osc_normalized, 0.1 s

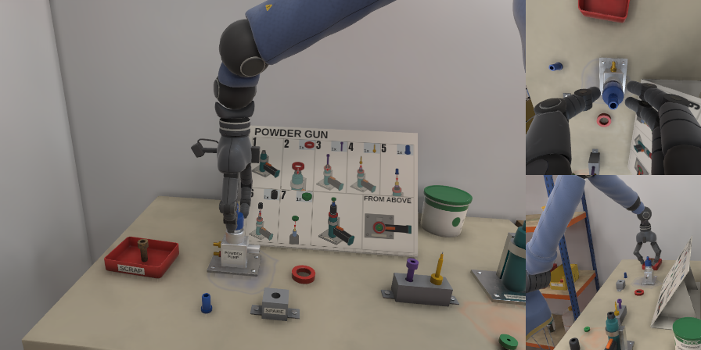R 613 -518 122, 1 -1 -100, 33 -94 1, 43, tips 0 -33 176, 15 32 178, -15 32 178. Base. Camera 261 76 468, 41 -84 -35, -90 -44 3

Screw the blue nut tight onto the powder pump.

[0.001, 0.006, -0.002, 0.000, 0.000, 0.000, 0.51, 0.000, 0.026, 0.000, 0.000, -0.026, 0.000, 0.000, -0.036, 0.001, 0.000, 0.000, 0.000]
